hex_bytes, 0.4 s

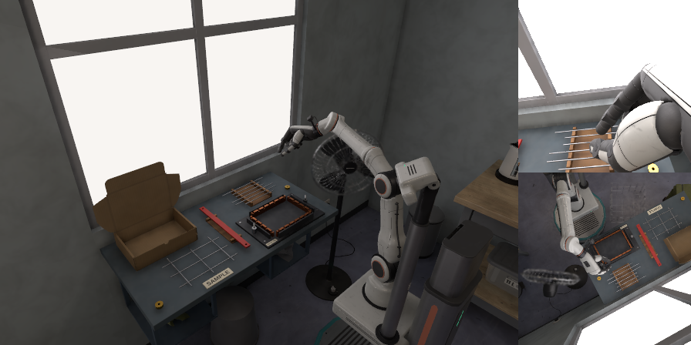R 113 799 1554, -63 74 -24, -39 -3 92, 0, tips 21 51 176, 23 81 178, 9 62 106, -14 57 94, -30 56 85. Base. Camera 1101, 0 51 86, 100 0 0

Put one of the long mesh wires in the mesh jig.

7B77FD84C800800800FFF800800800800800800800800800800800800800800800800800800
